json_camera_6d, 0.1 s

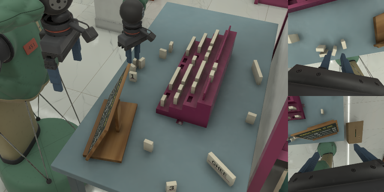R -190 -63 795, -1 71 71, -24 69 -69, 110. L -44 -152 1270, -1 71 71, -73 48 -49, 30. Base. Camera 877, 0 -71 -70
{"right": {"position": [-0.190, -0.063, 0.795], "rotation": [0.972, 0.171, -0.164, -0.236, 0.685, -0.689], "gripper": 0.110}, "left": {"position": [-0.044, -0.152, 1.270], "rotation": [0.685, 0.519, -0.512, -0.729, 0.481, -0.488], "gripper": 0.030}, "base": [0.000, 0.000, 0.000]}

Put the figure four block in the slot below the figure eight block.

{"right": {"position": [-0.190, -0.064, 0.796], "rotation": [0.972, 0.171, -0.164, -0.236, 0.685, -0.689], "gripper": 0.110}, "left": {"position": [-0.051, -0.150, 1.288], "rotation": [0.648, 0.536, -0.541, -0.762, 0.451, -0.465], "gripper": 0.030}, "base": [0.000, 0.000, -0.001]}
